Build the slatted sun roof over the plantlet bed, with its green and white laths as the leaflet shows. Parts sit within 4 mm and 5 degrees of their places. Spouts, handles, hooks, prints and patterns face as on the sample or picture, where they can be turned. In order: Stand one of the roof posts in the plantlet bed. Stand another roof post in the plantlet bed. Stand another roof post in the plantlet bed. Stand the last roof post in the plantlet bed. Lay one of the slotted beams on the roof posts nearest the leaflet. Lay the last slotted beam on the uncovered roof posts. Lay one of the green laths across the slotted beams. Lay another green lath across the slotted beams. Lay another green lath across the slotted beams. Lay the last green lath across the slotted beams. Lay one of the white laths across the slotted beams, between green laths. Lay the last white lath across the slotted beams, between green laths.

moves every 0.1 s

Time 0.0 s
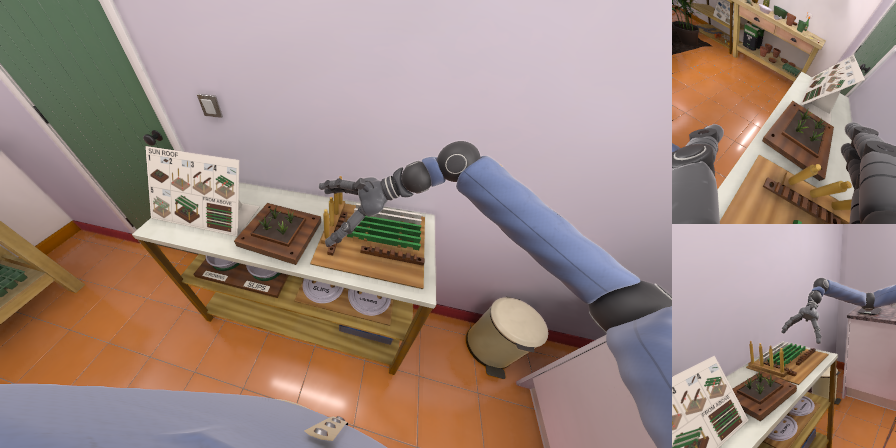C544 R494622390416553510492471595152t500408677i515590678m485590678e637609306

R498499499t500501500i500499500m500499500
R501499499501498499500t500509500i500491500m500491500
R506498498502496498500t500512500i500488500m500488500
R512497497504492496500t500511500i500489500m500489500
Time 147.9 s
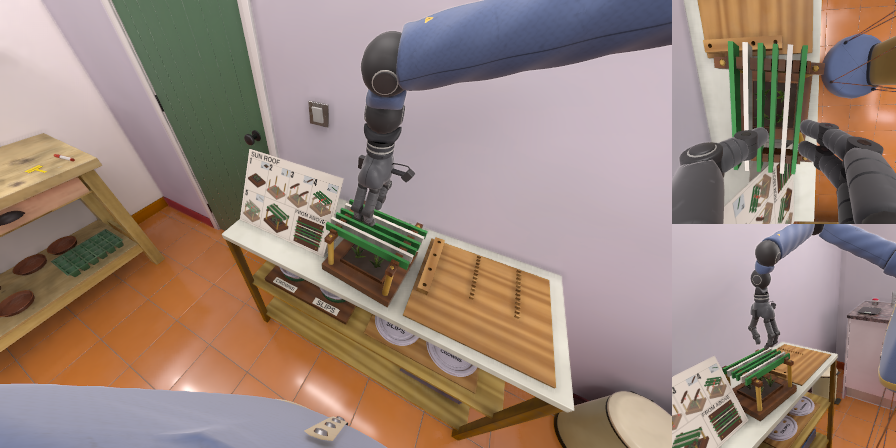C544 R524612381501600503443503418040t500468676i515530678m485530678e609491323

hold
hold
hold
hold
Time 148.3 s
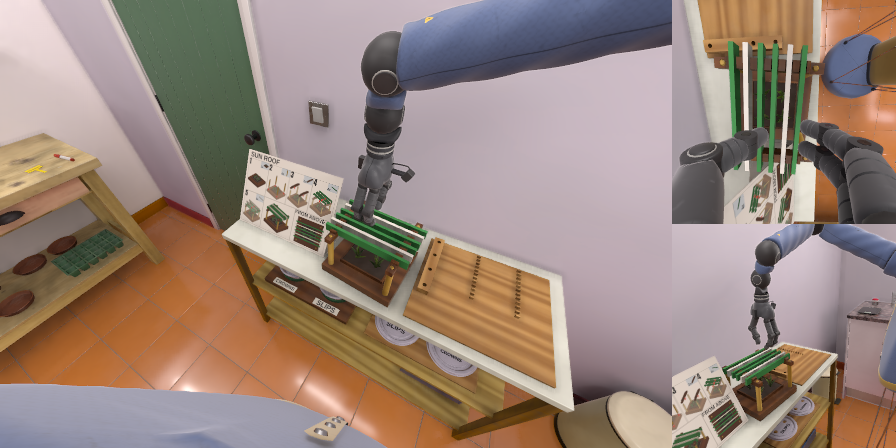C544 R524612381501600503443503418040t500468676i515530678m485530678e609491323

done
